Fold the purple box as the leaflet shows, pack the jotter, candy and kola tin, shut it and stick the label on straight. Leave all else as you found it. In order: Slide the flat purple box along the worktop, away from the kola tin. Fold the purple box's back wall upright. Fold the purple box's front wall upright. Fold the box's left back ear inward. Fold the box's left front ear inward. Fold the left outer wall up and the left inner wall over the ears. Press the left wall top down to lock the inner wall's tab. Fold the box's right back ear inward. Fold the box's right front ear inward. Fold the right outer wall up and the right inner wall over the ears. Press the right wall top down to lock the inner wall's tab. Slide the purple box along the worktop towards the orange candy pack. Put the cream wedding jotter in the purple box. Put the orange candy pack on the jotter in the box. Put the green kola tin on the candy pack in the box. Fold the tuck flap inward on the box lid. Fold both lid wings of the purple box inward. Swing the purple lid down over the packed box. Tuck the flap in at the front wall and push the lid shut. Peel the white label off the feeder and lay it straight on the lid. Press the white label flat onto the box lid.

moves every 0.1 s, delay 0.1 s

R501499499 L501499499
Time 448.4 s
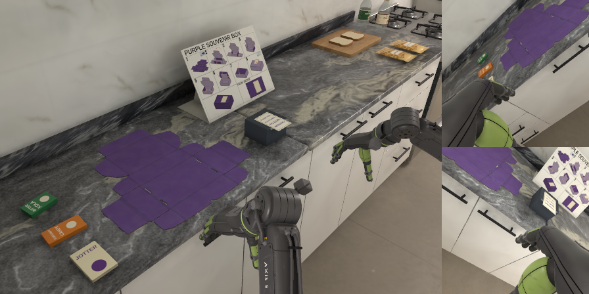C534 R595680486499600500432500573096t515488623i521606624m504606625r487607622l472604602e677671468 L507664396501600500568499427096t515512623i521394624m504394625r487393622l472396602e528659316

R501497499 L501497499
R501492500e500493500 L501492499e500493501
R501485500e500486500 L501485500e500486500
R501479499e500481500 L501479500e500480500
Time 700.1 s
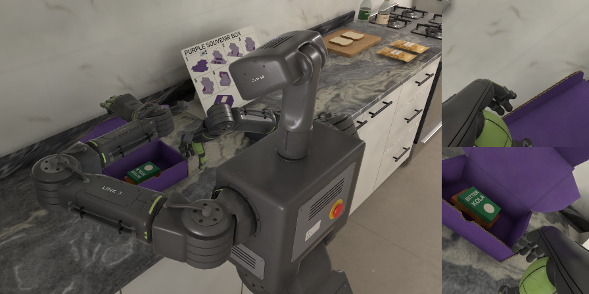C534 R478688506499600500431499572057t515513624i521584625m504587625r488581622l472582609e557667525 L431650504461579548557561445061t515485624i521400626m504419625r487419622l472396602e420627406

R504477516494504510500t500503500m500495500e522492506 L482489451513501479500t500499500i500507499m500504500r500504500l501509504e485510434
R508481524491505515500t500500501i500498500m501500500l500498500 L476493449515501477500i500509499r500505500e490514423
R512484532488507520500t500508499i500492500m500499500 L473496451516501477500i500510500r500503500l501510505e498516421
R514486537486508523500t500501500i500496500m500498500 L471502457516500477500i500511500m500501500l500513502
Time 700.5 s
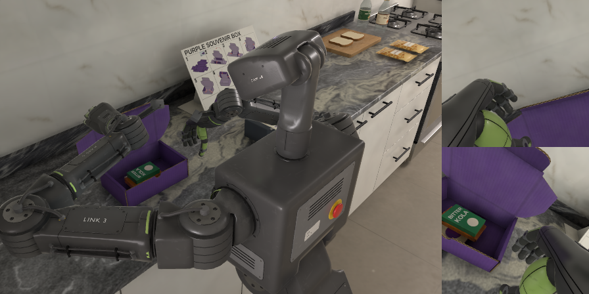C534 R480679514482598491436496577053t515515625i521585625m504580625r488578622l472580609e566665527 L424646484487577563574550454053t515484624i521409625m504422625r487421622l473406608e414631379

R514486539485509524500i500495500 L467509467517500477500i500512500l499512501
R511487538486509524500i500497500e554494489 L462518477517501477500i500510500l500505500
R505489537486509524500e542498487 L456526486516501477500t500490499i500501500m500503500l500503500
R497491535486509525500i500498500e526505487 L456530494516501477500t500501500i500502500m500501500l500502500
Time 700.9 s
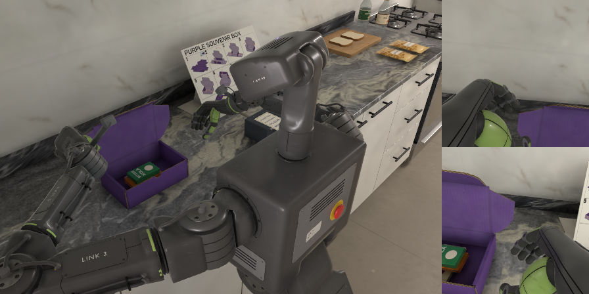C534 R484673530448582476448492585046t515517624i521579625m504578625r488578622l472580609e590665524 L409650472511559580588532464046t515483624i521421626m504422625r487422622l473418609e418638351

R487494532486509525500 L460532504517501477500
R481493530486509524500 L467530515517501477500m500499500
R477494529486508524500 L474530527517501477500m500499500
R476495528486509524500 L481524529514500481500
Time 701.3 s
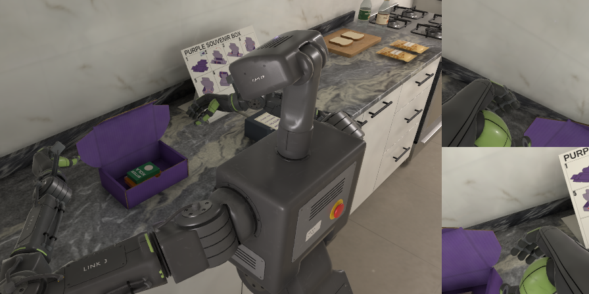C534 R476669544420552470462495592046t515516624i521577625m504578625r488578622l472580609e596670520 L394663476528532591594508468046t515484624i521422626m504423625r487422622l472420609e420646350

R475495528486509524500 L492513518508500489500
R479495522489508521500 L499501505
R489496510494505512500 L502498499
hold
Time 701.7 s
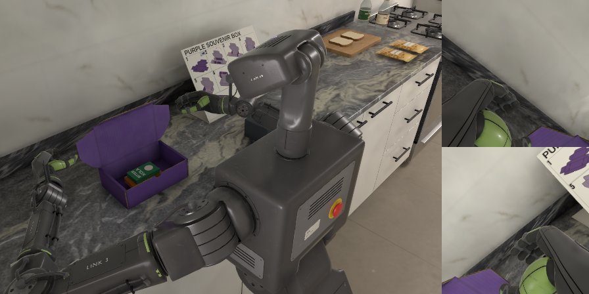C534 R466666555406519473473502596046t515516624i521577625m504578625r488578622l472580609e585682515 L390668483532518593595498468046t515484624i521422626m504423625r487422622l472420609e419656358

hold
hold
hold
hold
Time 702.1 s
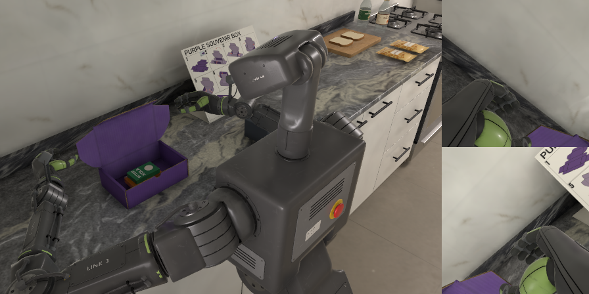C534 R466666555405518474474502596046t515516624i521577625m504578625r488578622l472580609e583684514 L390668483532518593595498468046t515484624i521422626m504423625r487422622l472420609e419656358

R500499499
hold
hold
hold
R493499494t500505500i500495500m500495500r500495500l500494500 L507499507t500495500i500505500m500505500r500505500l500505500
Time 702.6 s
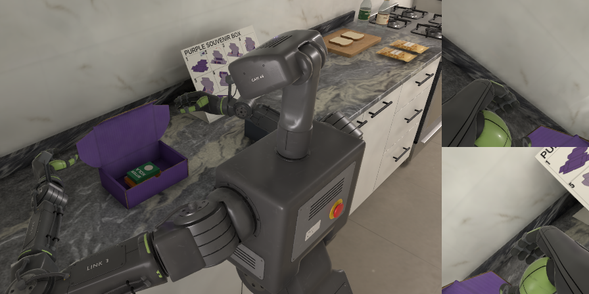C534 R466666555405518474474502596046t515516624i521577625m504578625r488578622l472580609e583684514 L390668483532518593595498468046t515484624i521422626m504423625r487422622l472420609e419656358

R485498489 L513499515
R481498486t500505500i500495500m500495500r500495500l500494500 L515499519t500495500i500506500m500505500r500506500l500505500
R481499487t500504500i500495500m500495500r500495500l500495500 L515499518t500496500i500506500m500505500r500506500l500505500
R482499486t500504500i500495500m500495500r500495500l500495500 L516499518t500496500i500506500m500505500r500506500l500505500
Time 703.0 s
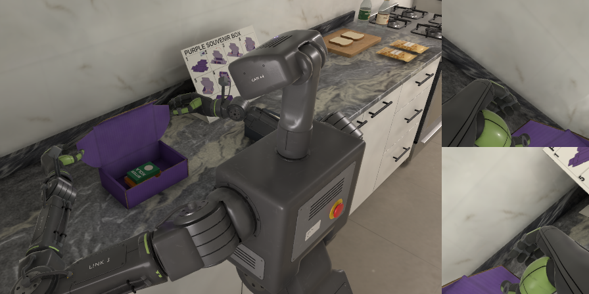C534 R459666551405518474474502596036t515521624i521572625m504572625r488572622l472573609e577687512 L395668489532518593595498468036t515479624i521428626m504428625r488428622l472426609e420659362

R484498487t500504500i500495500m500495500r500495500l500495500 L514499516t499496500i500506500m500505500r500506500l500505500
R491498491t500505500i500495500m500495500r500495500l500495500 L510499509499500500500t499496500i500506500m500505500r500506500l500505500e499501509
Rt500505500i500495500m500495500r500495500l500495500 Lt500495500i500506500m500505500r500506500l500505500e498496504
Rt500505500i500495500m500495500r500495500l500495500 Lt500495500i500506500m500505500r500506500l500505500
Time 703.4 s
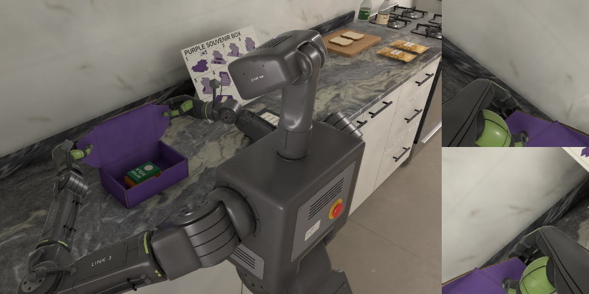C534 R453666547405518474474502596024t515526625i521565626m504566625r488566622l472567609e570690510 L399668495532519593595498468024t515474625i521436626m504435625r488435622l472432609e420662368

R502499499t500505500i500494500m500495500r500495500l500495500 Lt500495500i500506500m500505500r500506500l500505500
Rt500505500i500494500m500495500r500495500l500495500 Lt500495500i500506500m500505500r500506500l500505500
Rt500505500i500494500m500495500r500495500l501500500 L502499499t500495500i500506500m500505500r500506499l500505500
R501499498t500505500i500494500m500495500r500495500 Lt500495500i500507500m500505500r500506499l500505500
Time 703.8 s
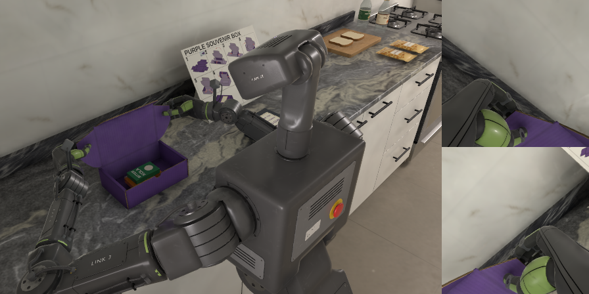C534 R454666547405518474474502596012t515532625i521558626m504560625r488560622l472561609e570690509 L399668495532519593595498468011t515468625i521443626m504441626r487443622l472439609e420662368

R502499497500501500500t500505500i500494500m500495500r500495500l500502500 L502498498500499500500t500495500m500505500r500503500l501505500
R502499497500502500500t499505500i500494500m500495500r500494500 L503498498500498500500t500499500i500504499m500506500r501500500l501505500
R502498497500502500500t499500500m500495500r500500499 L503499498501498500500t500495498i500505498m500501499r500501500l501501500
R502498496500503500500t500508497i499496498m500499499r500498499 L505499498501497500500t501488496i500507497m500501498r500502499l500501500
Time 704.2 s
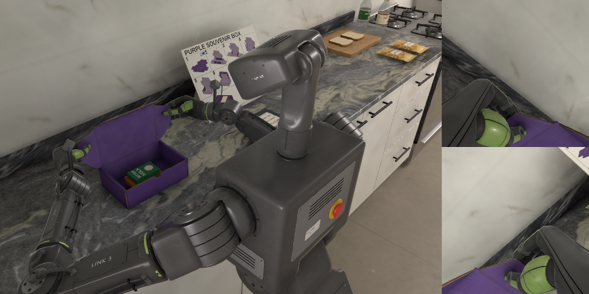C534 R454666546405519476475502597003t515535625i521553626m504554626r488555623l472563609e570691508 L400668494530519593595498470004t515467625i521449626m504447626r488445622l472444610e420663367

R503499494500504500500t501515495i499493497m500499498r500498499l500499500 L506499497500496500500t502482494i499508497m500501498l501502499
R503499492500505500500t502520492i499492496m500498497r500498499 L508499496500495500500t502481493i499508497r500503499l501502499
R504499491500507500500t502517494r500496498 L509499496500494500500t502482494m500502499l501502499
R504498489500510500500i499491496m500495498l500499500e488515480 L511499496500490500500t502483494
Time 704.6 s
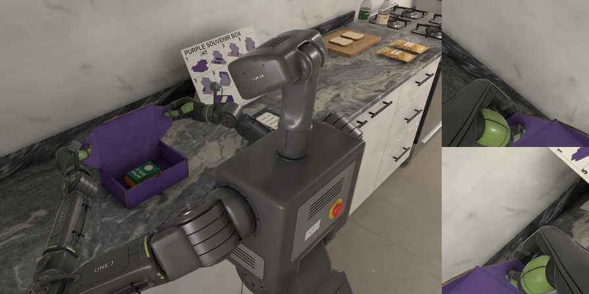C534 R455666544404519482482502598000t515539624i521552625m504554625r487556622l472563609e569694505 L402668493524519595597498476000t515463624i521450625m504447624r487446622l472443609e422667367

R503498486500512500500 L514498497500487500500i499509497m500503499r501504499
R501498485500513500500 L516498499500486500500
R499498484500514500500m501495498l500499500 L516498500500486500500i499511496m500504499r501504498e510519517
R497499484500514500500e476512471 L516499501501486500500e511518520
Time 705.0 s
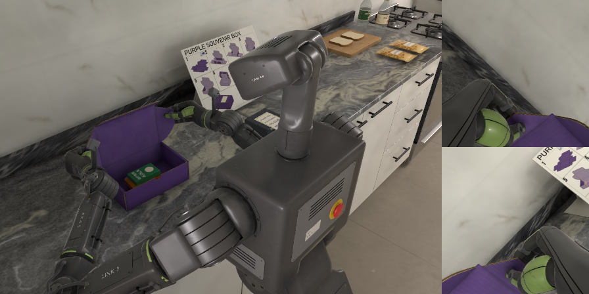C534 R457666540402519500500502600000t515540624i521552625m503554625r487556622l472562609e563701494 L406667492506520598600499494000t515462624i521449626m504448624r488448622l472445609e426675369

R495499483500514500500e479507479 L517499503501487500500
R494499484500513500500e481503485 L517499505500487500500i499512495r500501500
R493499486500512500500e482500489 L516499507500488500500
R493499488500511500500i499489496r501499500l500499500e483498493 L515499507500489500500
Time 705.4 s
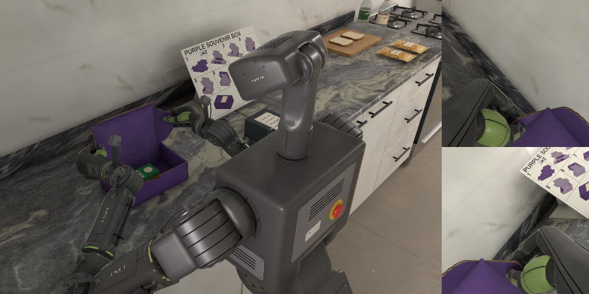C534 R456666535404520520521501598000t515540624i521553625m504553624r487553621l472561609e555705485 L410667492486520597599499515000t516462624i522448626m504449624r488449621l472445609e431682377

R492499488500511500500e484497496 L514499508500489500500
R491499489500510500500e483497497 L514499509500490500500
R492499490500508500500e483497496 L513499509500492501500
R494499492500504500500e489498497 L510499507t500485495i497513495
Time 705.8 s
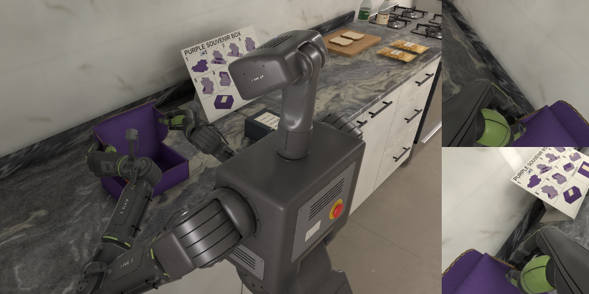C534 R454666533408520534535501594000t516539624i520553626m504553624r488553621l472560609e548704482 L413667493471520594595499530000t516462624i523448626m504449624r488449621l472445609e436686388

hold
L506499505500502500500
hold
L506500504
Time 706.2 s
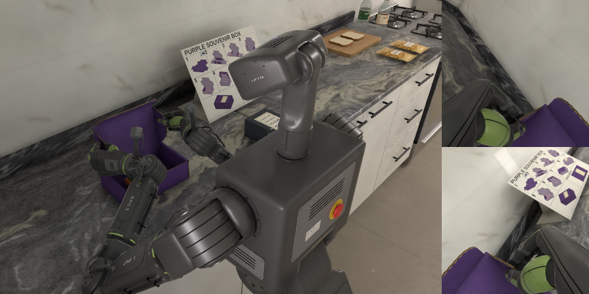C534 R453666532410520539540501592000t516539624i520554626m504554625r488553621l472560609e546703482 L414667494466520592594499535000t516461624i520446627m504447625r488449621l472445609e438687392

Lt500487495m501505497r500502499
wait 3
Rt501514495m500496499l500499500
hold
hold
R496500496
Lt499487496
hold
R496500496500498500500
hold
hold
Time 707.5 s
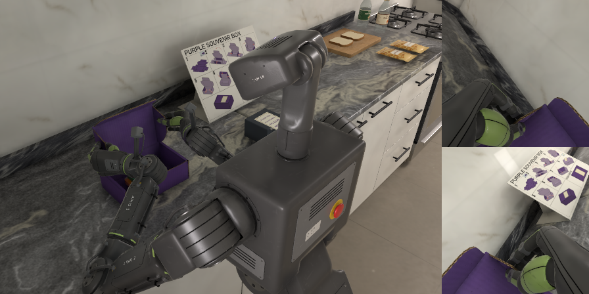C534 R453666532410520540541501591000t516539624i520554626m504554625r488553621l472559609e546703481 L414667494466520592594500535000t515461624i520446627m504447624r487449621l472445609e438687392

hold
R498500498500495500500t500507498i500493498m500498500e506499509 L503500502500505499500t499494498i500508498m500503499r500501500
R500500500500493500500t499500500i500499500m500499500e511498515 L501500501500507499500t500501500i500501500m500501500r500501500
R501500502500492500500t500498500i500502500m500502500r500502500l500502500 L500500500500508500500t500502500i500498500m500498500r500498500l500498500
R502500503500492500500t500496500i499504500m500504500r500505500l500505500 L499500499500508500500t500504500i499493501m500495500r500496500l500495500
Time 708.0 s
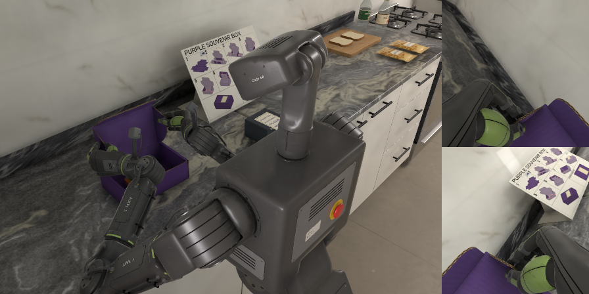C534 R454666532409520536537501593001t516539624i521555627m504554626r488553621l472559609e548703484 L413667494469520593595499532001t515462624i521445627m504447624r487449621l472445609e437687390

R503500504500493500500t500490500i500512499m500506499r500511500l499510500 L496500498500508500500t500510500i500487499m500493499r500488500l500493500
R504500505500493500500t500487500i500515499m500513500l500511500 L494500497500507500500t500513500i499487497m500486500r500486500l500489501
R504500506499492500500i501514498m500513499r500510501 L494500496500507500500t500509500i500488498m500487500l500491501
R505499507499492500500t499495500i501505499m500514499r499508501 L494499496500508500500i501496500m500485501r500492500l500491500
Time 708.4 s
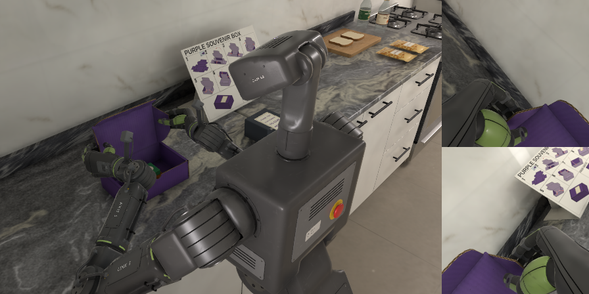C534 R454666534406520527527501596019t516530624i520566626m504562625r488562621l472569609e553703489 L412667493479519596598499521020t515472625i520434626m504438624r487438621l472437609e434685384

R505499507500493500500i501499500m500504500 L493498496500508500500m500496501
R507499507500493501500m500499501e518494516 L494498494500507500500i501502500m500502501
R515499504500494501500m500496501r500501500 L497499485500506500500
R524498499500495500500 L500499476500505500500
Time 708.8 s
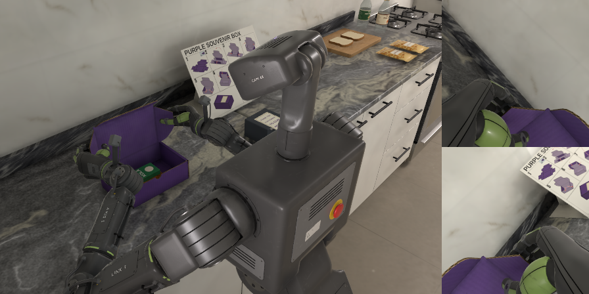C534 R456666536403519516517502599032t515524624i521570625m504572625r487570622l472572609e560701494 L409667492490519598599499510032t515476624i521430626m504428625r487430621l472429609e431682377

R529498496500495500500 L502498472500505500500e495487465
R528498497500495500500 L501498472500505500500e495485466
R522499504500495500500 L495499479500505500500e496486472
R515500512500495500500 L488499486500505500500e497487479
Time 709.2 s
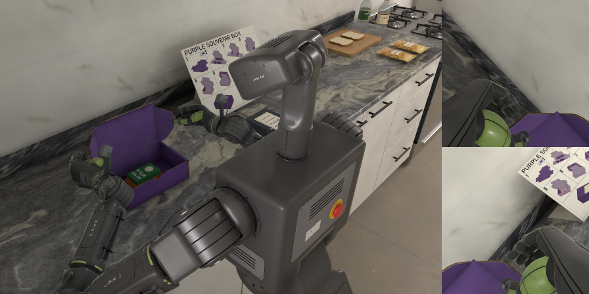C534 R467665535402519509509502600030t515524624i521569625m504569625r487570622l472572609e574699498 L410667481498519598600498503030t515476624i521430625m504430625r487430621l472428609e429677362

R512499516500496500500 L485498490500505500500e497486482
R511499515500496500500 L486499491500504500500e497486484
R508499508 L492499493
R504499502
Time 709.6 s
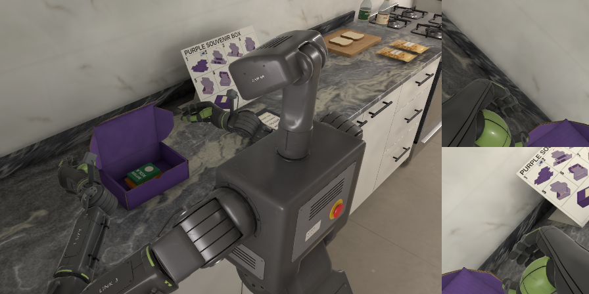C534 R472665541402519502502502600030t515524624i521569625m504569625r487570622l472572609e584694502 L404667476504519598600498496030t515476624i521430625m504430625r487430621l472428609e427671354

hold
hold
hold
Lt515494500i501489501m500495501r500499501
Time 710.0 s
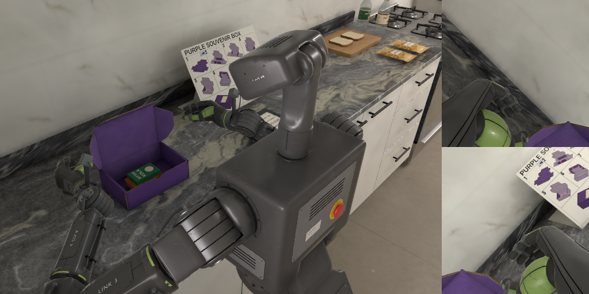C534 R473665541402519501502501600030t515524624i521569625m504569625r487570622l472572609e585694503 L403667476505519598600498496030t515476624i521430625m504430625r487430621l472428609e427671353

Lt539476492i502465497m500474504r499487502l499496500
Lt550456477i504440482m500442496r498461499l495483498
Lt536443462i504443474m500429480r497445489l491466491
Lt502441455i503463476m501449477r496441474l490459481
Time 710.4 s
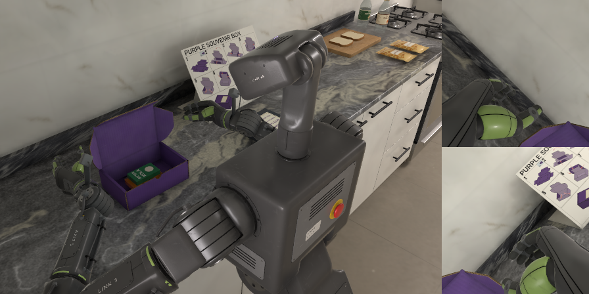C534 R473665541402519501502501600030t515524624i521569625m504569625r487570622l472572609e585694503 L403667476505519598600498496045t562446612i524383617m504388628r486404623l469417608e427671353

Lt492462469m501474480l494471483
Lt490482485i501496496m500494494r499487490l498485488
Lt494495497i500508506m500502502r500501501l499493493
Lt499501502i498530514m500521513r501513510l500500499
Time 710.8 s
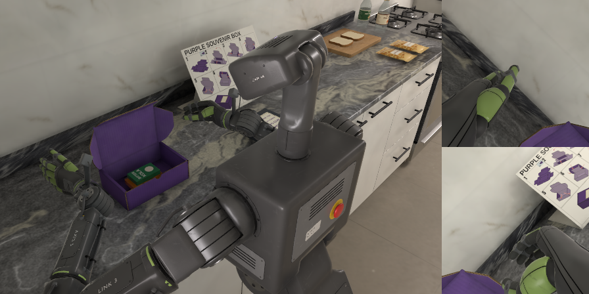C534 R473665541402519501502501600030t515524624i521569625m504569625r487570622l472572609e585694503 L403667476505519598600498496029t560398574i526359599m504350606r482358601l461381590e427671353

Lt503504504i497548509m500545513r503534513l502516509
Lt505506505i498544500m500555503r504551506l505536510
Lt505505503i499531492m500542493r503547495l506541502
Lt503503502r501526493l504532494
